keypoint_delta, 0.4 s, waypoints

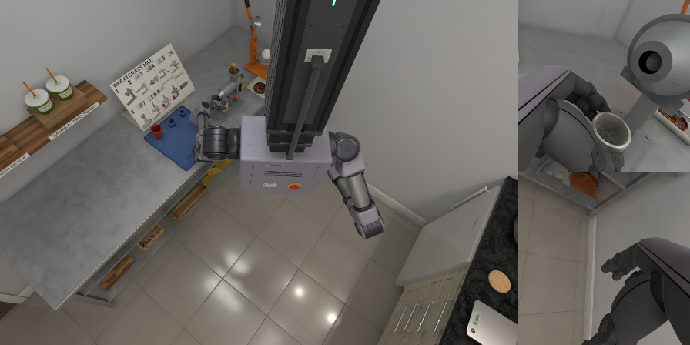R 525 1419 748, 36 92 -14, -26 25 93, 96, tips 15 -12 123, 26 105 124, 5 106 125, -16 106 122, -40 102 103. L -111 1408 1182, 80 50 33, 38 -1 -93, 42, tips 15 -18 124, 23 -75 126, 5 -75 126, -12 -42 56, -28 -39 52. Base. Camera 1475, 6 88 46, 100 -7 0

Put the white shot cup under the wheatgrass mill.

R500500500499500500499500500t500500500i500500500r500500500 L524501521493501514505501487t502482497i499509499m500509498r500500500l500499499 B500500500
